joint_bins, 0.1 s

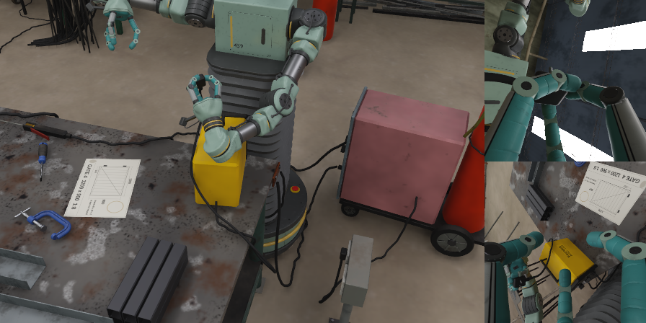R joints 146 87 -103 128 -109 99 9, 398 -370 1214, 65 22 -73, -74 -2 -67, 62, tips 0 -39 147, 34 19 146, -34 19 147. L joints 67 -4 -44 35 -74 144 -67, 478 -64 1187, -71 -51 50, 70 -58 41, 20, tips 0 6 140, 11 17 133, -2 -27 139. Torso joints 372. Camera 1711 428 2003, -72 -20 -66, -28 96 1

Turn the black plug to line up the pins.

128 128 128 128 128 128 128 111 128 128 128 128 128 128 128 128 128 124 129 135 127 144 129 145 51 129 128 127 128 128 128 128 128 129 128
